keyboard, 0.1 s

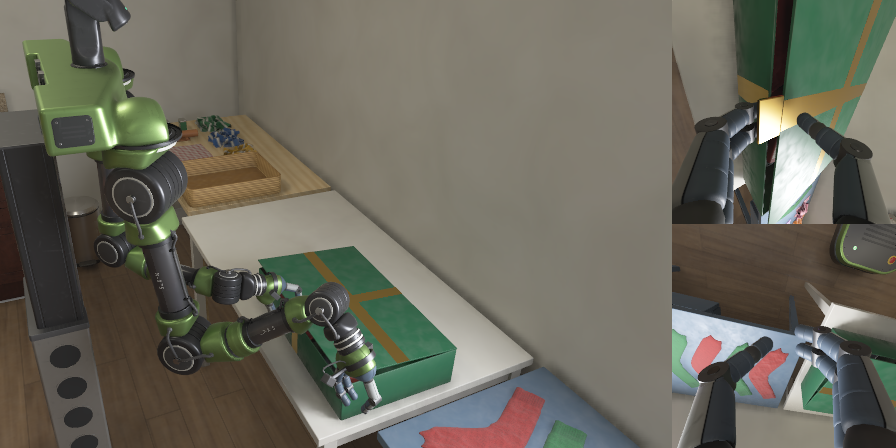R 87 907 912, 9 99 4, -73 4 69, 24, tips 0 -21 146, 12 20 147, -12 20 147. L -77 1023 1388, 55 78 30, 68 -63 38, 28, tips 0 23 146, 12 -22 147, -12 -21 146. Base. Camera 1185, 2 47 88, 100 -5 0

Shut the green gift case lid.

R> x1 L> x2
